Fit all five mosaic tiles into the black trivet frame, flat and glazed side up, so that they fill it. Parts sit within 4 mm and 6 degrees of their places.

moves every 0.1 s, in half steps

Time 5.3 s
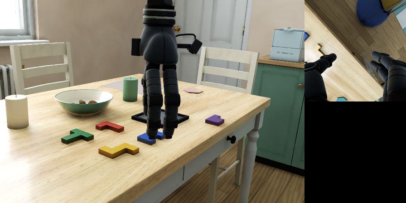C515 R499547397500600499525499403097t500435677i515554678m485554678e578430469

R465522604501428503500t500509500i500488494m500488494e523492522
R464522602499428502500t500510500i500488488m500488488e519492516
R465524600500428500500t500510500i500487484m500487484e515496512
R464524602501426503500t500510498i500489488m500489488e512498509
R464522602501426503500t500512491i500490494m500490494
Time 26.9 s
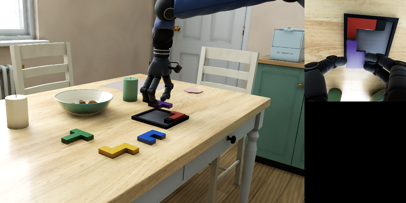C515 R507579536499600499442499419044t500467659i515534661m485534661e613465523

hold
hold
R503498499
hold
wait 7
R503500497498502499500
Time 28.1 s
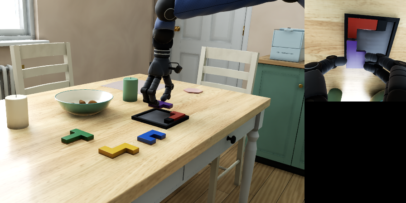C515 R507580537499600499442499419044t500467659i515534661m485534661e613466523

R507504498496502500500
R507508498496502500500
R503510499
R499508497
R499506497
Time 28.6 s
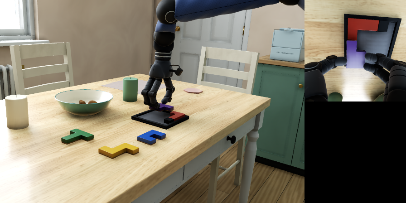C515 R508582537499600497441497419044t500467659i515534661m485534661e614468524

R499506497
R501510498
R501510498
R500508496
R500506496
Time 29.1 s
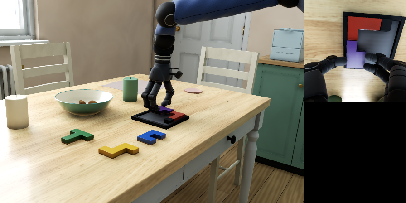C515 R508585537499600497441497419044t500468659i515534661m485534661e614470525

hold
R501500498
R499498497
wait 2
Rt500508496i500494498m500494498
Rt500499500i500499500m500499500
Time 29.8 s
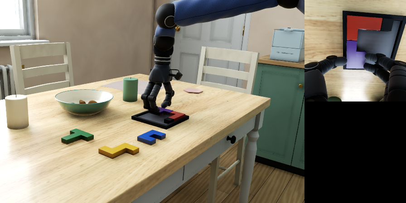C515 R508586537499600497441497419044t500467659i515534661m485534661e614470525

Rt500498500i500502503m500502503
Rt500497500i500503504m500503504
Ri500503504m500503504
hold
hold
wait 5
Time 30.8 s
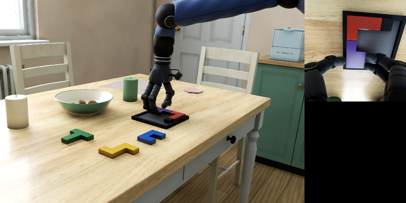C515 R508586537499600497441497419050t500464659i515537666m485537666e614470525

R500478496
R499456491503504499500t500503500i500497494m500497494
R496436466503522499500t500509500i500490494m500490494e495468485
R491432436501542498500i500490496m500490496e490448472
R486448411501562498500t500497500i500502501m500502501e484460474
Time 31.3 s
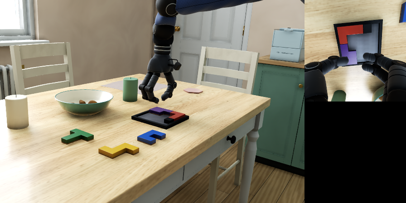C515 R507576530499600498429498429035t500471659i515529661m485529661e614463522

R483472396501572496500t500502500i500496500m500496500e477492487
R485492391501578496500i500496499m500496499e474518496
R483496390501580498500e470520495
R484498388501580498500e466524493
R485496386501580498500e461520489
